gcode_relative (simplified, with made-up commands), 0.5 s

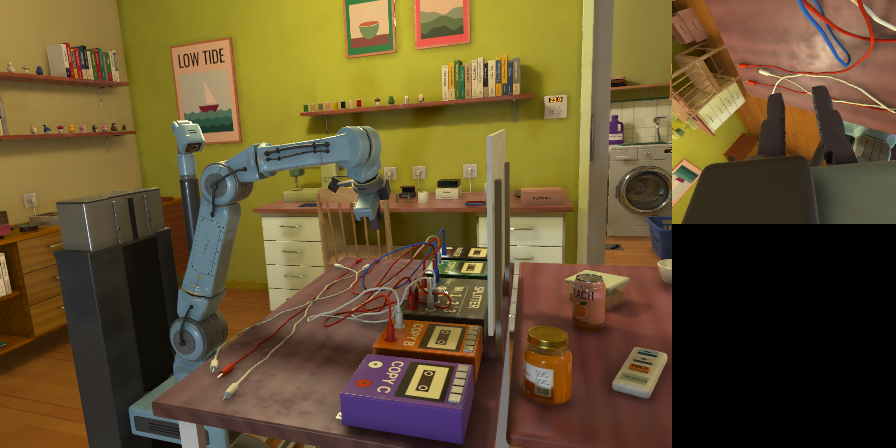R 520 110 191, 3 52 -86, 4 -86 -51, 23. Base. Camera 853 -972 392, -37 91 -19, 93 36 -7

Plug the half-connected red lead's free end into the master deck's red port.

G91 G1 X-13.0 Y64.8 Z-9.4 A1.9 B14.7 C-13.8 S23.1
